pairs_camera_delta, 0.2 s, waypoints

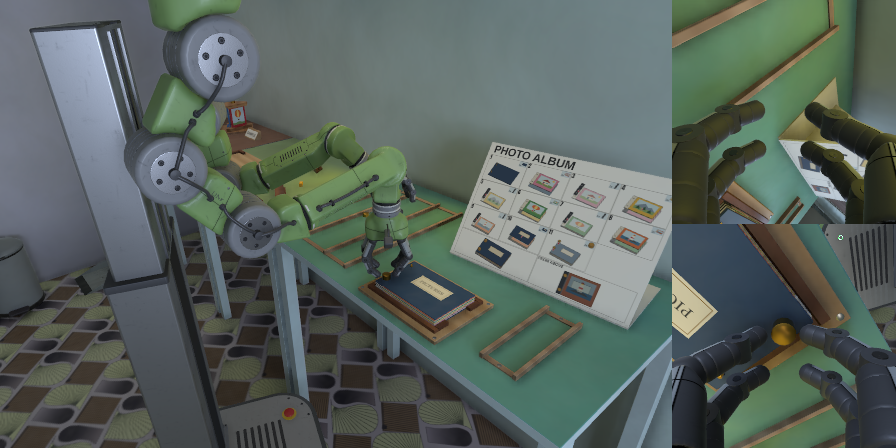R 115 100 1022, 5 85 53, -100 4 4, 25, tips 18 -20 147, 18 20 146, -18 21 147, -18 -21 146. L 181 -59 1195, 72 60 37, 68 -71 -17, 30, tips 18 23 146, 18 -23 146, -18 -23 146, -18 23 147. Base. Camera 611, -5 -89 -46

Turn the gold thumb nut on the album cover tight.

R: position x=-9 y=+2 z=-1 rotation rx=-1.5 ry=-26.2 rz=-13.4 grip=+1 thumb thumb_x=+0 thumb_y=+0 thumb_z=+0 index index_x=+0 index_y=+0 index_z=+0 middle middle_x=+0 middle_y=+0 middle_z=+0 ring ring_x=+0 ring_y=+0 ring_z=+0 | L: position x=+0 y=+0 z=+0 rotation rx=+0.0 ry=+0.0 rz=+0.0 grip=+1 thumb thumb_x=+0 thumb_y=-1 thumb_z=+0 index index_x=+0 index_y=+0 index_z=+0 middle middle_x=+0 middle_y=+0 middle_z=+0 ring ring_x=+0 ring_y=+0 ring_z=+0 | base forward=+0 left=+0 turn_left=+0.0
